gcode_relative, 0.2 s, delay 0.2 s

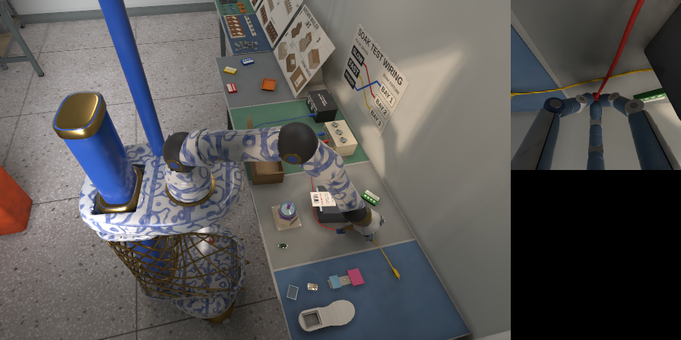R 689 -102 838, 56 16 -81, 24 91 35, 3, tips 0 -12 145, 9 8 146, -3 2 141. Base. Camera 208 -568 1808, 6 60 -80, 100 -5 4

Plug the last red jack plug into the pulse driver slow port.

G91 G1 X-0.1 Y0.3 Z0.9 A0.0 B0.0 C0.0 S0.0
